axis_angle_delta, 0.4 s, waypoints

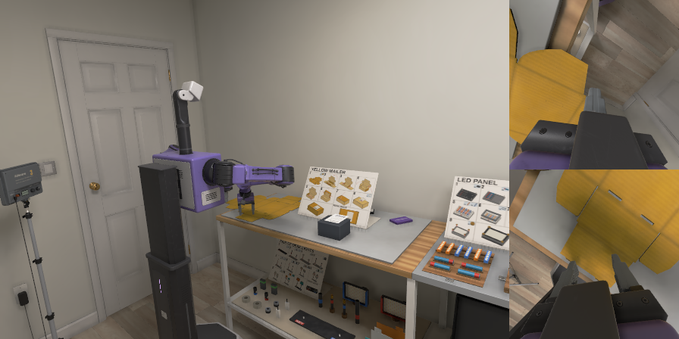R 427 0 50, 22 22 -95, 71 -70 0, 64. L 535 303 45, 0 0 -100, -34 94 0, 0. Base. Camera -808 -1256 655, 71 67 -20, 68 -73 -6

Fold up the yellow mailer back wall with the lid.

right position: 0.1 -0.1 -0.8
left position: 0.1 -0.1 -0.2; gripper: 0.0
base: 0.0 0.0 0.0
